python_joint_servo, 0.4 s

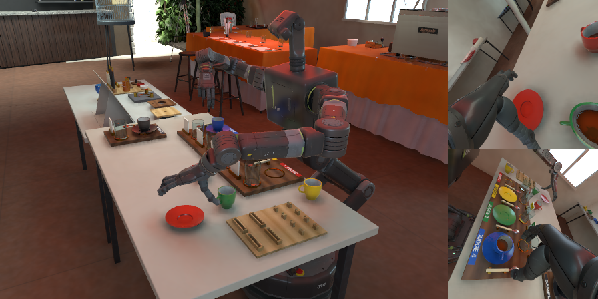R joints 112 97 -82 131 123 -76 -33, 302 -297 154, 0 0 -100, 36 93 0, 74, tips 14 2 124, 24 91 125, 6 92 126, -10 41 66, -21 39 59. L joints 97 50 -89 67 111 -55 -37, 647 300 59, 4 -2 -100, -69 72 -5, 96, tips 15 36 106, 21 -130 107, 4 -130 108, -13 -131 104, -31 -125 84. Torso joints 188. Base. Camera 976 1143 622, -42 -81 -40, -89 46 1
right.servo_j([1.955, 1.701, -1.429, 2.289, 2.144, -1.320, -0.569])
right.gripper.move(0.074)
right.move_thumb(0.014, 0.002, 0.124)
right.move_index(0.024, 0.091, 0.125)
right.move_middle(0.006, 0.092, 0.126)
right.move_ring(-0.010, 0.041, 0.066)
right.move_little(-0.021, 0.039, 0.059)
left.servo_j([1.699, 0.869, -1.555, 1.165, 1.937, -0.963, -0.643])
left.gripper.move(0.096)
left.move_thumb(0.015, 0.036, 0.106)
left.move_index(0.021, -0.130, 0.107)
left.move_middle(0.004, -0.130, 0.108)
left.move_ring(-0.013, -0.131, 0.104)
left.move_little(-0.031, -0.125, 0.084)
torso.move(0.188)
base.move(0.000, 0.000, 0.000)

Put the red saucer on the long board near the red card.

right.servo_j([1.954, 1.701, -1.430, 2.289, 2.144, -1.320, -0.570])
right.move_thumb(0.015, 0.002, 0.124)
left.servo_j([1.677, 0.822, -1.579, 1.047, 1.984, -0.934, -0.717])
left.move_little(-0.030, -0.125, 0.084)
